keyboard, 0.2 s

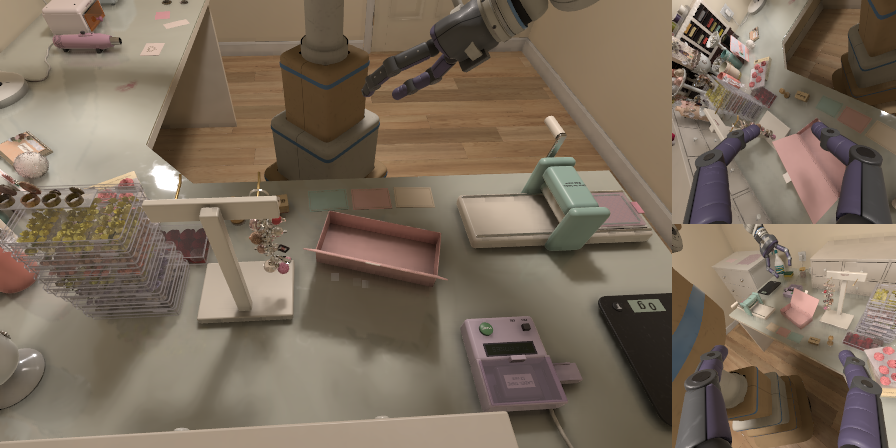R -276 175 835, 64 53 -56, -75 28 -60, 126, tips 0 -74 146, 0 74 147. L 73 284 469, -69 70 18, 63 45 63, 60, tips 0 40 146, 0 -36 147. Camera 1397, 1 78 63, 100 -1 0

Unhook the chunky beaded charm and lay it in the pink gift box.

L> a14 f4 s8 k6 e5 l3 x12 thumb 0 -3 -1 index 0 12 -2
